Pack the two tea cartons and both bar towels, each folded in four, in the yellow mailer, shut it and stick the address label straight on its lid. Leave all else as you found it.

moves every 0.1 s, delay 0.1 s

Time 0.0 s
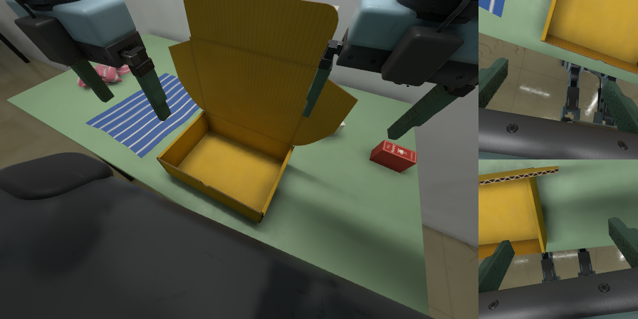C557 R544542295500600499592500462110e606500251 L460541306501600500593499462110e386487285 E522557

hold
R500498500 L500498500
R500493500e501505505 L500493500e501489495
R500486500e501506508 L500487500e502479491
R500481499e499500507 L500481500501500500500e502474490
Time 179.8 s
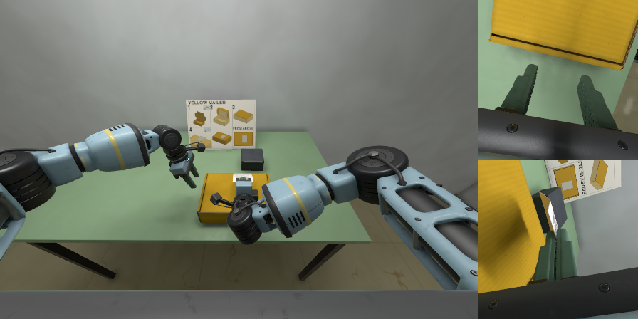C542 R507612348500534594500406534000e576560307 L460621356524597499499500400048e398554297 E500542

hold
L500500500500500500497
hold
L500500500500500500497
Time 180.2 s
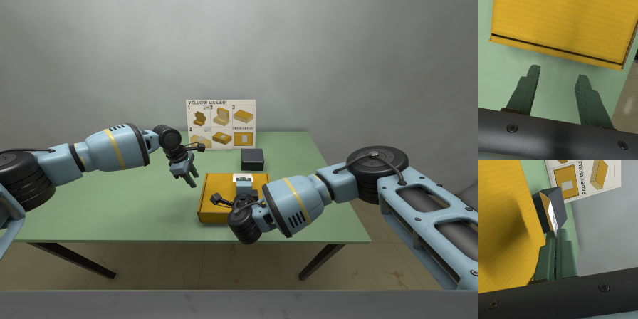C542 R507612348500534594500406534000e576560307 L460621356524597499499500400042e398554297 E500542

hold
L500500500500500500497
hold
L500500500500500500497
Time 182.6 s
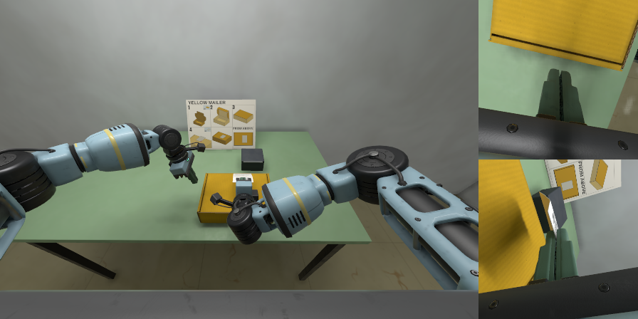C542 R507612348500534594500406534000e576560307 L460621356524597499499500400001e398554297 E500542

R497515503 L516499504500500503500
R496523504 L526499507500500505500
R498522503 L531499508500501506500e532495516
R499519500 L531499509501501506500e534494515
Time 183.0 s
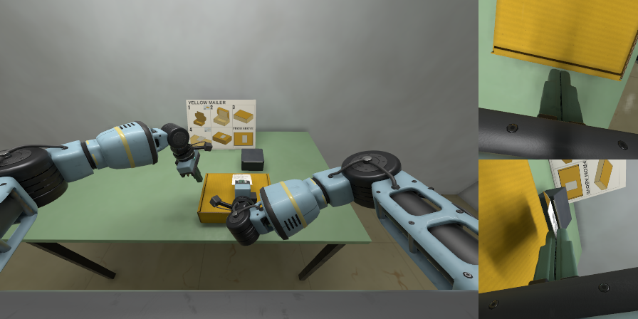C542 R506618349500534594500406534000e574564307 L467621357520598499499500400000e404554301 E500542

R499516497 L530499508501500506500e535496513
R500515496 L529499507500500505500e537498511
R500514496 L530499508500500505500e539498510
R500514496 L531499508500500506500
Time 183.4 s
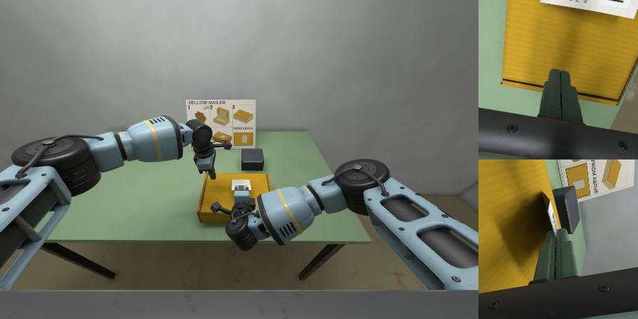C542 R506625349500534594500406534000e572568306 L480621361512599500498500400000e420552307 E500542

R500514496 L530500507500500506500
R500511496 L529499508501500505500
L528503507501500504500
L526509505500500503500
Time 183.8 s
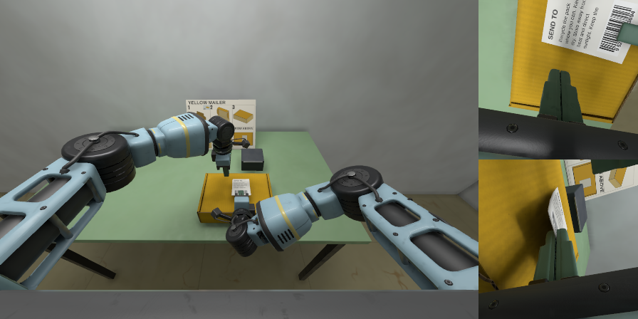C542 R506631347500534594500406534000e571572304 L493620364503600500498500400000e438552309 E500542

R500500500 L522515503500500502500
L519519501
L515521500
L511519501
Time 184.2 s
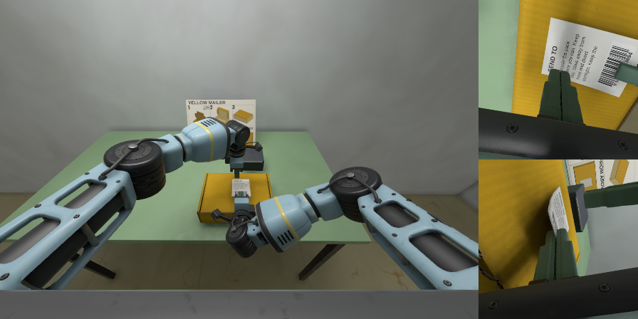C542 R506632346500534594500406534000e571573304 L503626365500600499498499400000e453557308 E500542

L505516500
L501514500
L500513501
L500511500
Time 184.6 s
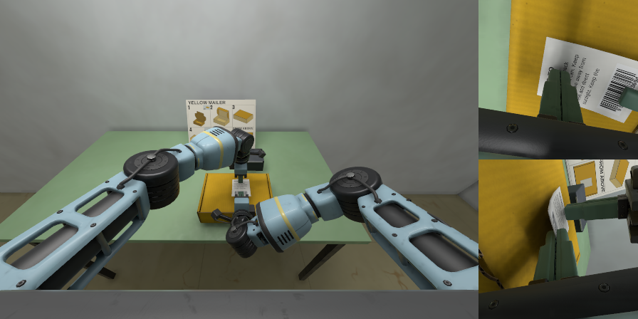C542 R506631346500534594500406534000e571573304 L506634365500600500498500400000e459562306 E500542

hold
L500505500
hold
hold
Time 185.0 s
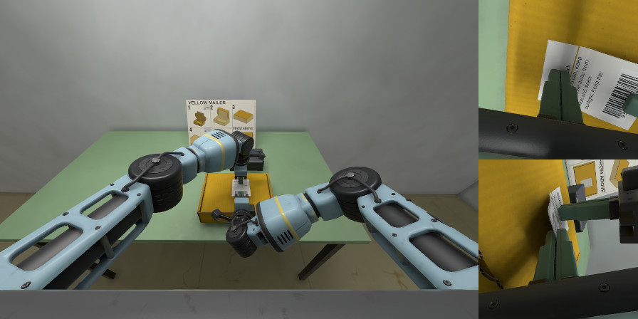C542 R506632347500534594500406534000e571573305 L506636365500600500498500400000e461563305 E500542

R500499500500500500513
hold
R500498500e498496502
R500498500
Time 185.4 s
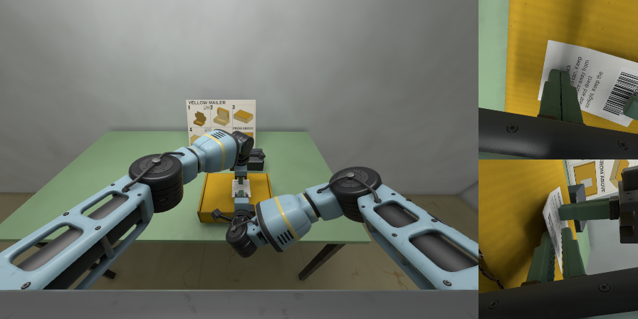C542 R506632347500534594500406534013e571573305 L506636365500600500498500400000e461563305 E500542

R500498500
R500498498
R500497490
R500497482
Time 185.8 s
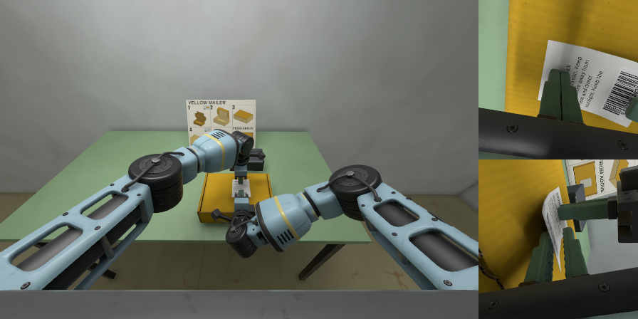C542 R506631346500534594500406534013e571572305 L506636365500600500498500400000e461563305 E500542

R500495477
R501492477500500500540
R505484478498500500540e505493502
R513477481494501500540e515484504 L500503499
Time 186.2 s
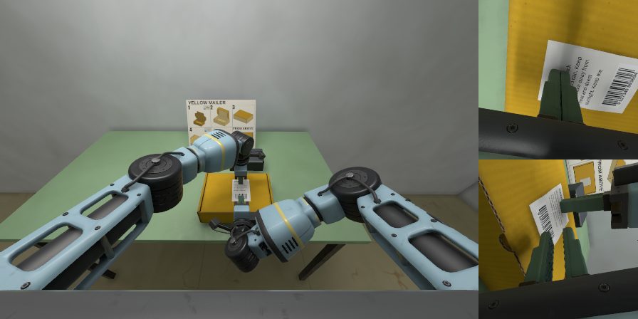C542 R506628337500534594500406534013e571573305 L506636365500600500498500400000e461563305 E500542

R530475489487501500540e538473503 L500496499
R545476496480500500540e559464498 L500488496
R552475497476500500540e569458490 L501488487e477487507
R553476496475500500540e570458481 L500495477
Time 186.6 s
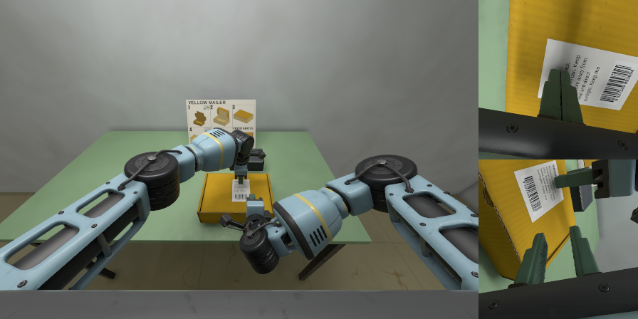C542 R518618331501551586500414551035e586562305 L506633364500600500498500400000e458561306 E500542

R553476496476500500531e567460472 L498503476
R553476496476500500500e562462464 L499507482
R553475495476500500500 L500511491
R553475495475501500500 L500513497
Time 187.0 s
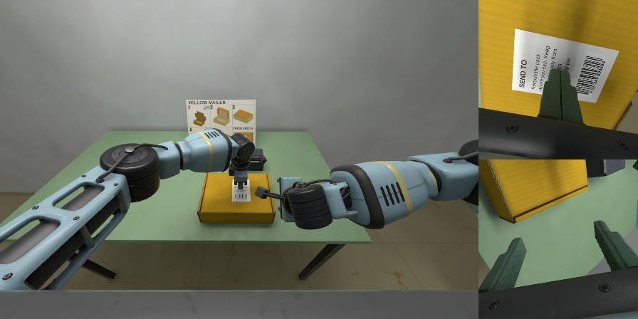C542 R541608329501579562500438579080e615545293 L506633356500600501498501400000e448558308 E500542

R553475494475501500500 L500510499
R548475494477500500500 L501503500
R530485496485500501500 L501496499
L501488497
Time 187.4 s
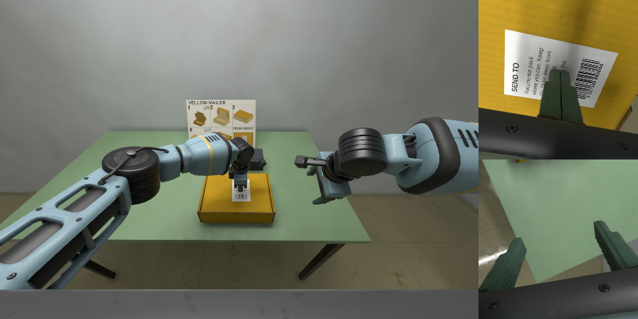C542 R563596326500595531500469595080e632535277 L506636356500600500498500400000e448560308 E500542

L499487488
L498494478
R500501500500500499500 L499502477
L500507482
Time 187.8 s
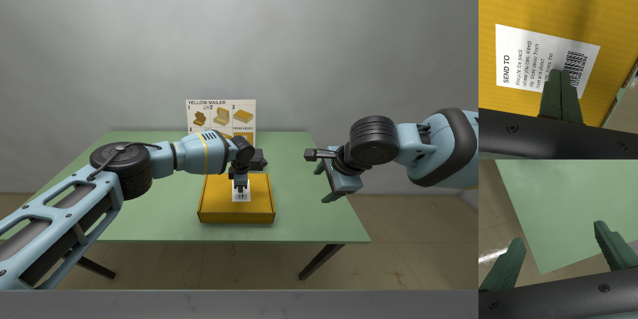C542 R565595326499597526501474597080e633535275 L506632350500600500498500400000e443558309 E500542

L500512490
L500514497
L500509500e504502500
L500501500
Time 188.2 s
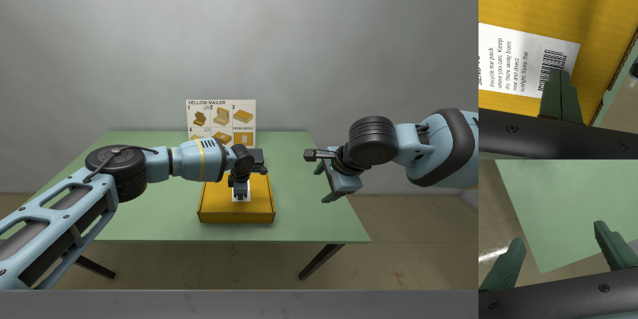C542 R565595326500597526500474597080e633535275 L506636345500600500498500400000e441560308 E500542

L500487500
L499471500500500501540
L492463498501500500540
L482466494502500500540
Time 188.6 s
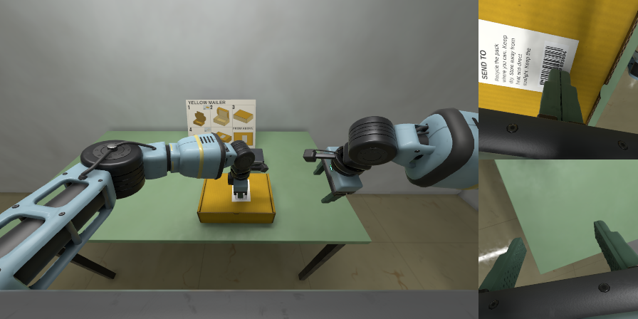C542 R565595326500597526500474597080e633535275 L506630345500600501498501400004e440555309 E500542

L464471490503500500540e457476497
L451475486505500500540e444476492
L445477483506500500533e439479486
L444478482506500500500e440482480
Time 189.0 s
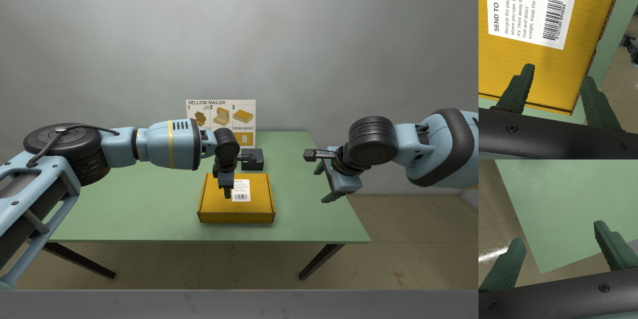C542 R565595326500597526500474597080e633535275 L494618342500600505498505400054e422545308 E500542

L445476483506499500500e442483474
L445476483505499500500e445485469
L444477483505500500500e446488464
L444477483506500500500e448491459
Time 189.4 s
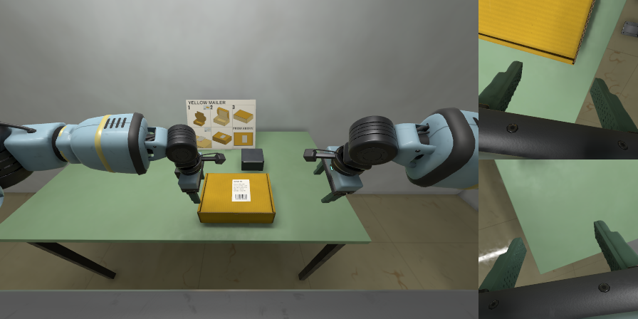C542 R565595326500597526500474597080e633535275 L467606334500599516499516401080e396538297 E500542

L444477483506499501500e451494454
L448478484506499501500e458496453
L469487491
L490497497
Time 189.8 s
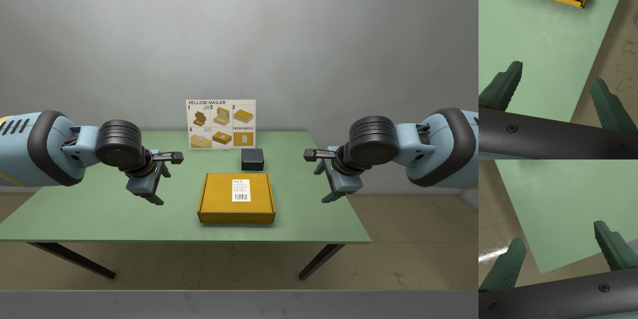C542 R565595326500597526500474597080e633535275 L443596327500597526500526403080e375535277 E500542

R501500501 L500500501
hold
hold
hold
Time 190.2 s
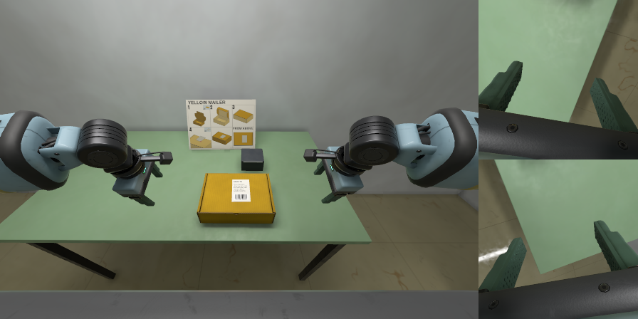C542 R565595325500597526500474597080e633535274 L441595326499597526500526403080e373535274 E500542

L499500500
R500500499 L499500500
hold
R500500500
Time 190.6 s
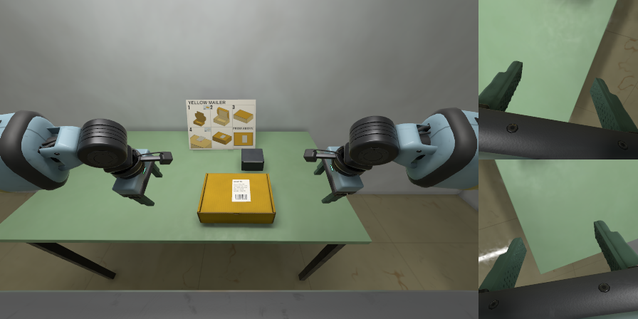C542 R565595325500597526500474597080e633535275 L440595326499597526500526403080e373535274 E500542

hold
hold
hold
hold
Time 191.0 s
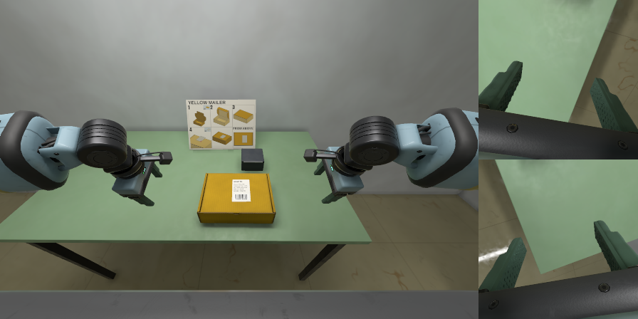C542 R565595325500597526500474597080e633535275 L440595326499597526500526403080e373535274 E500542

hold
hold
hold
hold
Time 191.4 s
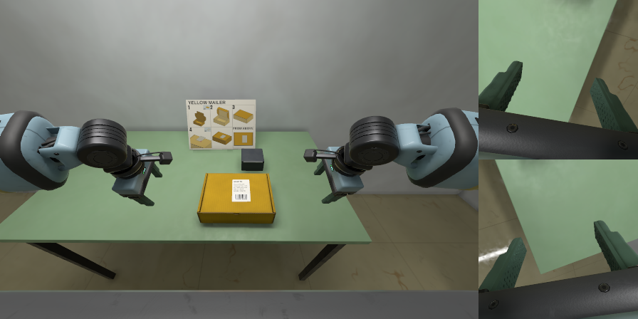C542 R565595325500597526500474597080e633535275 L440595326499597526500526403080e373535274 E500542

done
